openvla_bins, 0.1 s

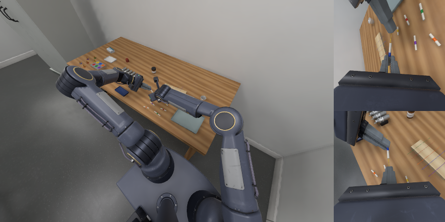R -82 -106 774, -31 -7 95, 88 -39 26, 0. L -131 -168 813, 77 24 58, -57 68 47, 6. Camera 699, 0 -56 -83

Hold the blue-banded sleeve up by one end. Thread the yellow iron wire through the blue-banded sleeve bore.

128 128 128 128 128 128 0 128 128 128 128 128 128 14
